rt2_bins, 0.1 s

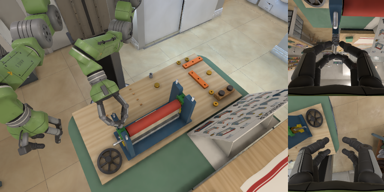R 516 -357 263, 0 1 -100, -20 -98 -1, 33, tips 18 -25 147, 18 24 146, -18 24 147, -18 -24 146. L 583 -134 258, 78 1 -62, -1 100 0, 16, tips 19 15 147, 18 -17 146, -18 -7 143, -18 6 143. Base. Camera 851 -181 800, -48 26 -83, 51 86 -3

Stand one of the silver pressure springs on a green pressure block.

0 128 128 128 128 128 128 189 128 128 128 128 128 128 128 128 128 128 128 128 128 128 126 129 127 128 252 128 128 128 128 128 128 128 128 128 128 128 128 128 128 128
